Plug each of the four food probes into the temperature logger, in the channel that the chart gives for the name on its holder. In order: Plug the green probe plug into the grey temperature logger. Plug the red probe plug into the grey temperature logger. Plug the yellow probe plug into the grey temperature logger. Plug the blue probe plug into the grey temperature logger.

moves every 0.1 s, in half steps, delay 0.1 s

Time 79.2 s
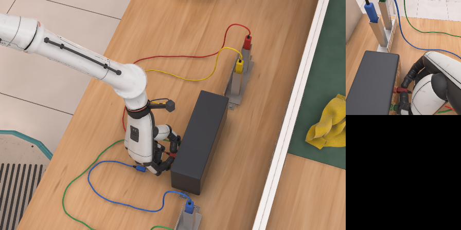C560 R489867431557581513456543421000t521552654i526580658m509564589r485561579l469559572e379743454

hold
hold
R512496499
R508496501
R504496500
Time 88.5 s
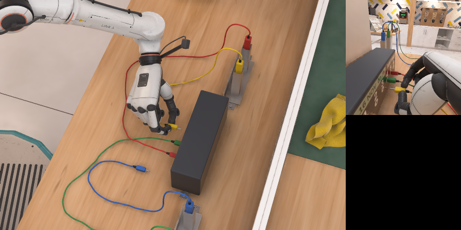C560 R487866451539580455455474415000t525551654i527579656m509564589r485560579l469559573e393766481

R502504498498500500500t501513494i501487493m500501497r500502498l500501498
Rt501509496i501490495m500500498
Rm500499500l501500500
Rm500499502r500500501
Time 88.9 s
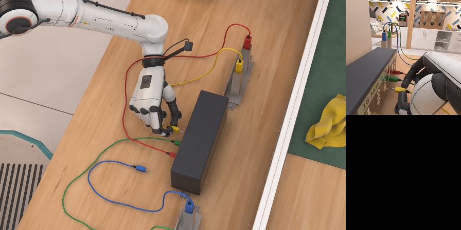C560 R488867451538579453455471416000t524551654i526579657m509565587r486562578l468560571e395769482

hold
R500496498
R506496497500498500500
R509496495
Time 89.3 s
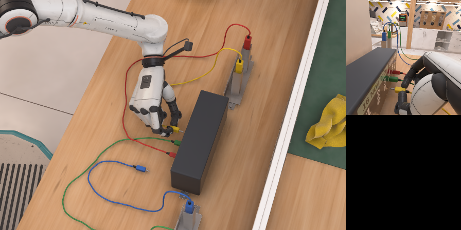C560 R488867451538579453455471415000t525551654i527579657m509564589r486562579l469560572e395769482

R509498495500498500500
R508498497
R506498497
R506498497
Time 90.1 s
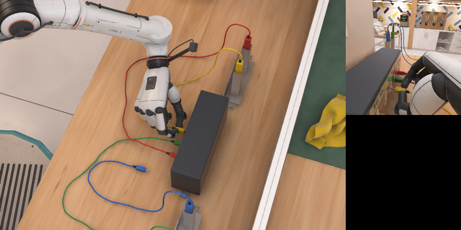C560 R492867450539579453456471415000t525551654i527579657m509564589r486562579l469560572e396771481

Rt502513494i502487492
R500498498t503516493i503485491
Rt503518492i503483490
Rt503521489i503479487
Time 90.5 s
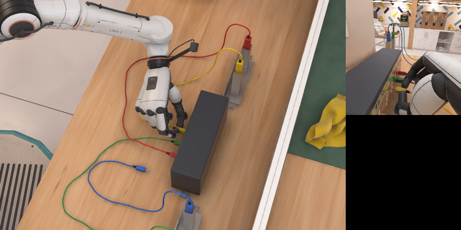C560 R493867450539579453456471415000t525551654i527579656m509564589r486562579l469560572e396771481

R504498496t503521489i501478486
R508498497
R511498495
R513498495
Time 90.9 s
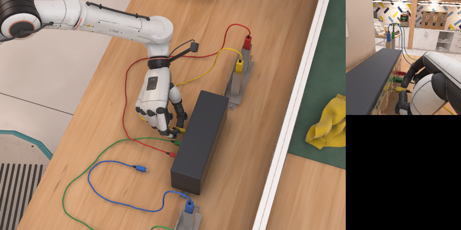C560 R493866450539579453456471415000t524551654i527580657m509564589r486562579l469560572e397772481

R513498493
R515498493
R517498494
R519496492
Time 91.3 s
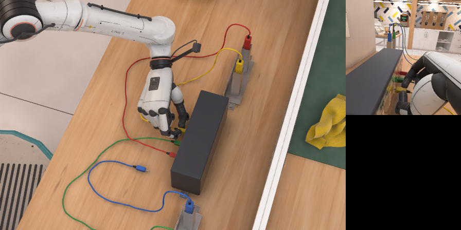C560 R494867449539579453456471415000t523552654i526580657m509564589r486562579l469560572e397773481

R519496492t505521489
R519498492
R515498495
hold
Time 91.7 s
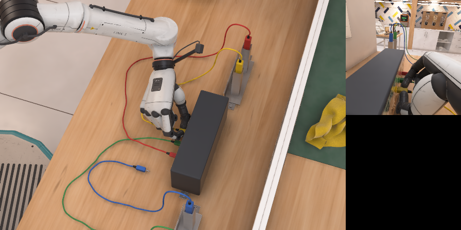C560 R496867449539579453456471415000t522552653i526581657m509564589r486562579l469560572e398775480

hold
R508498497
R504498496
R500496498
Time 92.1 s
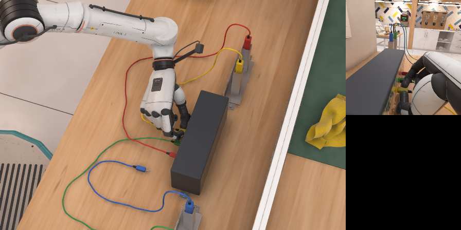C560 R496867449539579453456471415000t521552653i526581657m509564589r486562579l469560572e398775480

R498496498
R494496499
R490496499
R492498499500500500500t505520490i504479487
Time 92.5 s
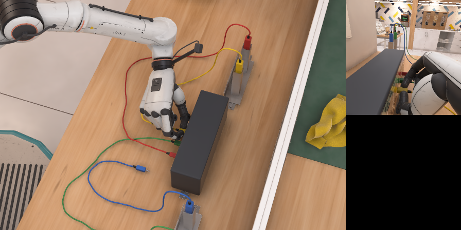C560 R496866449539579453456471415000t522552654i526580657m509564589r486562579l469560572e398774480

Rt505520489i504479486
Rt505522488i504478485
hold
Rt504517492i503483490
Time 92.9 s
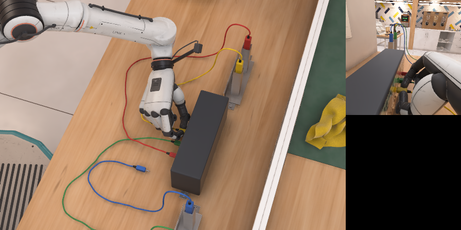C560 R496866449539579453456471415000t523552654i527580657m509564589r486562579l469560572e397773480

R496496498t501506498i500494497
R500496498t499499500i498501500
Rt499498500
R498496498t500498500i499502500
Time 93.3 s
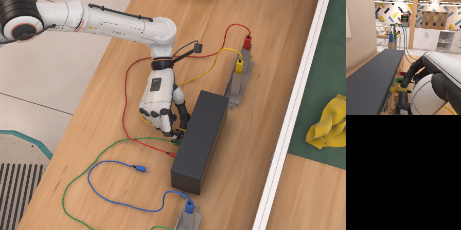C560 R496866449539579453456471415000t522551654i527581658m509564589r486562579l469560572e397773480

R496490500t500498500i499502500
R494482503t501494500i499507499m500499503r500499502l500499502
R485472505t502491500i499509499m500499508r500495505l501496504
R476468500t502494500i499507499m500499508r500499507l501498505
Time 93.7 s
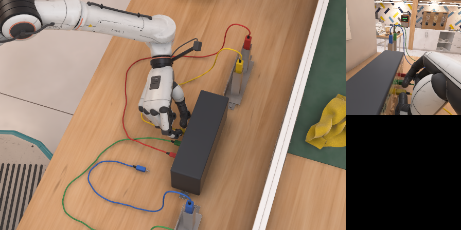C560 R495864449539579453456471415007t523546654i526586657m509563590r486561580l468559573e397772481

R461468488504500498500t501498500i499503500m500500509r500497509l501498508
R446470475508500499500m499500508r500499507l501499506
R434476459512498499500m499499507r500501504l500500504
R428484451514498497500m500500503r500500503l500500502
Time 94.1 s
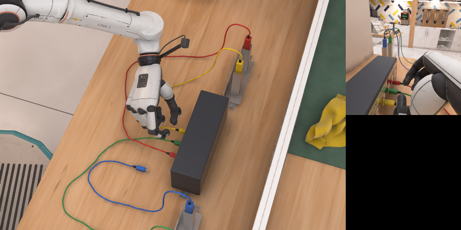C560 R486858446541580457457475413013t524542654i525591657m509562602r486557590l469556581e391760478

R427496445516500498500m500500502r500500503l500500502
R429506441516500500500m500500502
R437518444516500500500r500499502l501500502
R443530448514500499500l501499501
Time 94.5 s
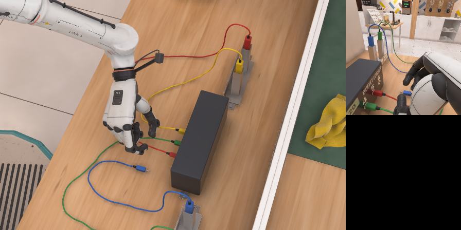C560 R471858435543584467458487410012t524542654i525591657m509562605r486558593l469556583e379745470

R456540460514498499500l501499501
R469544471512498499500
R481538484510500499500
R489532491508500501500
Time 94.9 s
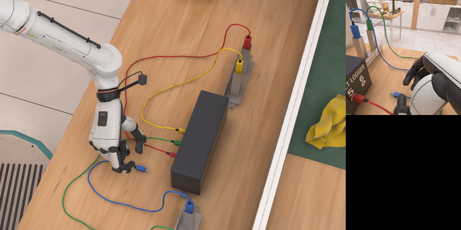C560 R463867428545586476459496409012t524542654i525591657m509561605r486557594l470555584e374740464

R494520495506500501500
R498510498504500500500
R498502500
hold
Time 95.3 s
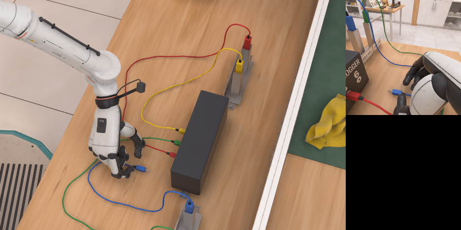C560 R462872427546587480459500409012t524542654i525591657m509561605r486557594l470555584e376741463

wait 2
R500500498
R502504496500498500500
R502508496
R502508496500498500500
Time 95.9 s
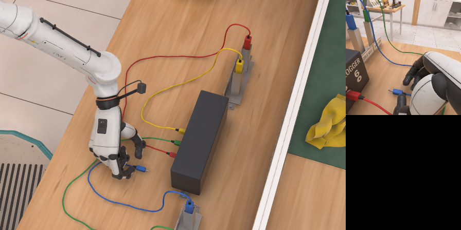C560 R463873427545587480460500408012t524542654i525591657m509561605r486557594l470555584e376741463

R502508496
R502508496500498500500
R502508496
R502508496
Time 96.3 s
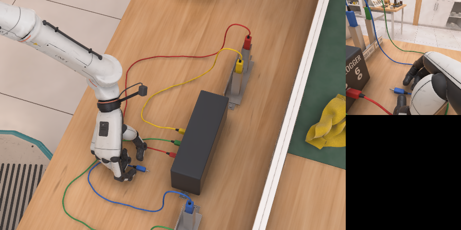C560 R463875426545587481461500408012t524542654i525591657m509561605r486557594l470555584e378742462

R502508498
R502510498
R500510500
R498510500
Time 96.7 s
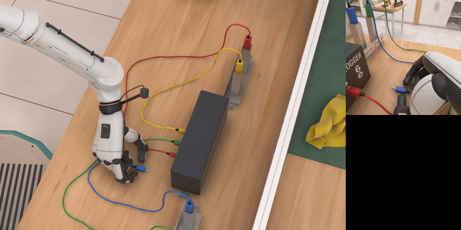C560 R464877426545587481461500408012t524542654i525591657m509561605r486557594l470555584e379744462

R498510500
R498498500
R498496500t500500501
hold
